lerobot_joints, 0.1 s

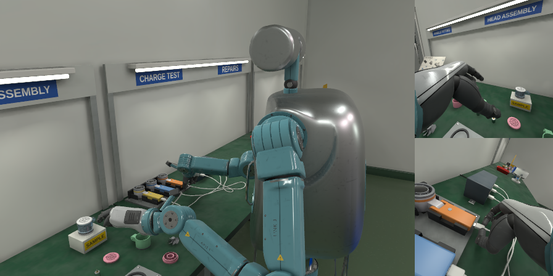R joints 33 8 -12 67 -31 -91 116, 546 -371 25, 32 -12 -94, -24 -97 5, 2, tips 18 34 106, 19 57 108, 7 45 63. L joints -12 31 1 132 3 -40 74, 469 277 207, 65 -44 -62, -74 -55 -39, 57, tips 15 3 125, 15 -96 125, 7 -44 74. Torso joints 362. Base. Camera -34 907 656, 34 -90 -26, -94 -34 -2
{"right_j1.pos": 33.2, "right_j2.pos": 7.7, "right_j3.pos": -12.2, "right_j4.pos": 66.5, "right_j5.pos": -31.2, "right_j6.pos": -91.5, "right_j7.pos": 116.3, "right_grip.pos": 2, "right_thumb_x.pos": 17.7, "right_thumb_y.pos": 34.1, "right_thumb_z.pos": 106.0, "right_index_x.pos": 19.3, "right_index_y.pos": 57.2, "right_index_z.pos": 108.1, "right_middle_x.pos": 6.6, "right_middle_y.pos": 44.9, "right_middle_z.pos": 62.6, "left_j1.pos": -11.7, "left_j2.pos": 31.1, "left_j3.pos": 1.3, "left_j4.pos": 131.6, "left_j5.pos": 2.8, "left_j6.pos": -39.7, "left_j7.pos": 73.6, "left_grip.pos": 60, "left_thumb_x.pos": 14.9, "left_thumb_y.pos": 2.6, "left_thumb_z.pos": 124.8, "left_index_x.pos": 15.0, "left_index_y.pos": -95.6, "left_index_z.pos": 125.4, "left_middle_x.pos": 6.6, "left_middle_y.pos": -43.7, "left_middle_z.pos": 74.4, "t1.pos": 361.8, "forward.pos": 0.0, "left.pos": 0.0, "turn_left.pos": 0.0}

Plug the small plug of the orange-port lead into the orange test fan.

{"right_j1.pos": 33.0, "right_j2.pos": 7.7, "right_j3.pos": -12.1, "right_j4.pos": 67.0, "right_j5.pos": -31.2, "right_j6.pos": -91.6, "right_j7.pos": 116.3, "right_grip.pos": 0, "right_thumb_x.pos": 19.4, "right_thumb_y.pos": 42.4, "right_thumb_z.pos": 102.2, "right_index_x.pos": 20.5, "right_index_y.pos": 48.7, "right_index_z.pos": 103.2, "right_middle_x.pos": 6.6, "right_middle_y.pos": 44.9, "right_middle_z.pos": 62.4, "left_j1.pos": -11.7, "left_j2.pos": 31.1, "left_j3.pos": 1.3, "left_j4.pos": 131.6, "left_j5.pos": 2.8, "left_j6.pos": -39.7, "left_j7.pos": 73.6, "left_grip.pos": 60, "left_thumb_x.pos": 14.9, "left_thumb_y.pos": 2.7, "left_thumb_z.pos": 124.7, "left_index_x.pos": 15.1, "left_index_y.pos": -95.5, "left_index_z.pos": 125.4, "left_middle_x.pos": 6.6, "left_middle_y.pos": -43.7, "left_middle_z.pos": 74.5, "t1.pos": 361.8, "forward.pos": 0.0, "left.pos": 0.0, "turn_left.pos": 0.0}
